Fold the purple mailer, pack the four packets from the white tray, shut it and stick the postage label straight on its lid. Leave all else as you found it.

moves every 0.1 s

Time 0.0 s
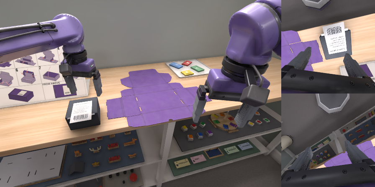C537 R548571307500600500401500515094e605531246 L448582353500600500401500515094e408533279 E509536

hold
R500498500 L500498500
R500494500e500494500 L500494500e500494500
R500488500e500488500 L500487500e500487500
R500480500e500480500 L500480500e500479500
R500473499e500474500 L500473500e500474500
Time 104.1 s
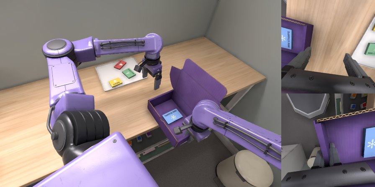C552 R554656305500600500452500588013e589568236 L511633374501600499445501583094e433573343 E553550

L451513566501496501500
L451513566501496501500
L450514565501495501500
L450515566501495500500
L451515566501495500500
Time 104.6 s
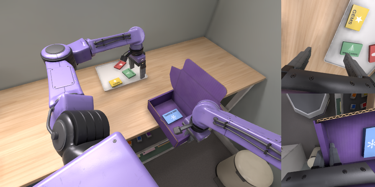C552 R554656305500600500452500588013e589568236 L493639398500600499440501580094e431576342 E553550

L454514564501496500500
L466510548
hold
hold
L497500505
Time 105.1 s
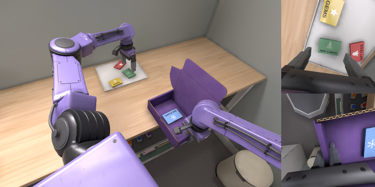C552 R554656305500600500452500588013e589568236 L481642415501600499437501578094e437572345 E553550

hold
hold
L499511500
L499522500
L499532499
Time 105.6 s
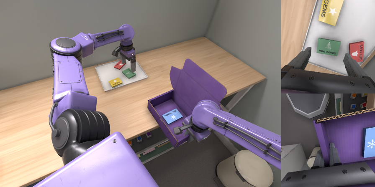C552 R554656305500600500452500588013e589568236 L480645415500600500437500578094e438572345 E553550

L499535500
L499533500
L500527500
L500518499
L500510499
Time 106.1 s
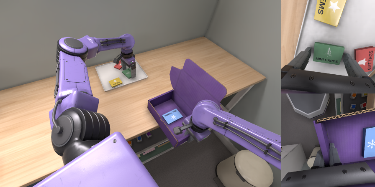C552 R554656305500600500452500588013e589568236 L480656415500600500437500578094e441573346 E553550

hold
hold
L500500500
hold
L500500500500499500482
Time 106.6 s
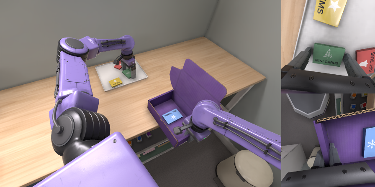C552 R554656305500600500452500588013e589568236 L480657415500600500437500578092e441573347 E553550

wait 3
L500500500500500500495
hold
hold
L507481491500501500500e487502495
L514465480e478503491
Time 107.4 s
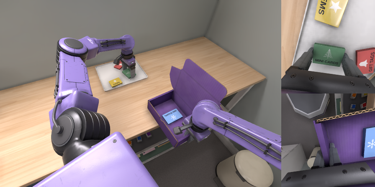C552 R554656305500600500452500588013e589568236 L480657415500600500437500577080e441574346 E553550

L526457463500503500500e470508487
L534461450500503501500
L540467440500504501500
L543470436500504500500
L544473434500505500500
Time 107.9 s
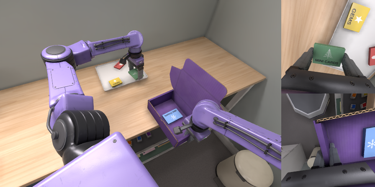C552 R554656305500600500452500588013e589568236 L492643397500600500440500580080e430577342 E553550

L543474433500505500500
L543476432499505500500
L543478431499504500500
L545482430499504500500
L547486431499504500500
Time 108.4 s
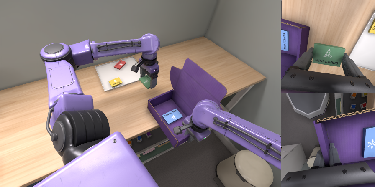C552 R554656305500600500452500588013e589568236 L511633370500600501445499583080e431575342 E553550

L549491432499505500500
L551496433499505500500e540462512
L553500434499504500500e550463512
L554504435499504500500
L551515439499504499500
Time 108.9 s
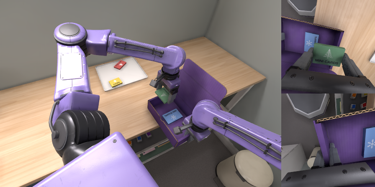C552 R554656305500600500452500588013e589568236 L530632346499600501449499586080e446562346 E553550

L545527446499504499500
L531547462
L518560477e540511506
L508557489e526518506
L502544496
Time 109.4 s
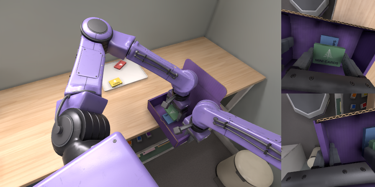C552 R554656305500600500452500588013e589568236 L540649334499600500452499588080e465559349 E553550

L501526499
L500513499
hold
hold
hold
hold
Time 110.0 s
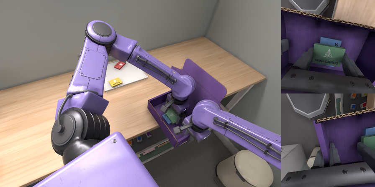C552 R554656305500600500452500588013e589568236 L540654334500600500452500588080e467562349 E553550

L500500500500500500511
hold
hold
hold
L500487500
L500464500
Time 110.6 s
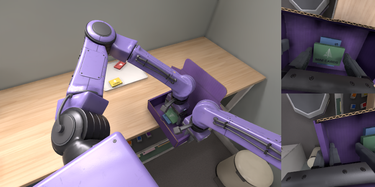C552 R554656305500600500452500588013e589568236 L540653334500600500452500588091e467561349 E553550

L497445504e478484495
L490436512500498500500e468486494
L480445526501496499500
L468463541501493499500
L459481554502492498500
